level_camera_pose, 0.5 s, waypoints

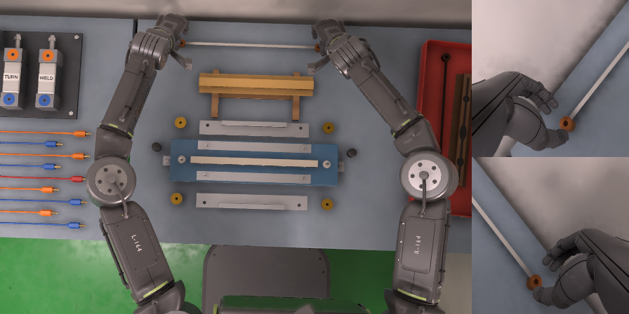R 202 1204 411, 0 100 0, -23 0 97, 29, tips 12 19 104, 20 60 106, 5 60 106, -8 34 55, -18 33 50. L -142 1205 424, 0 100 -1, -29 -1 -96, 29, tips 13 -19 105, 20 -60 105, 6 -60 105, -8 -34 55, -18 -33 50. Base. Camera 1240, 0 99 11, 100 0 0
R551801353500600500477500597029t500500500i500500500m500500500r500500500l500500500 L464801356500600499471499404029t500500500i500500500m500500500r500500500l500500500 B500500500

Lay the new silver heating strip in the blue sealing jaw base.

R551807353500600500477500597029 L465807356500600500471500404029l499500500
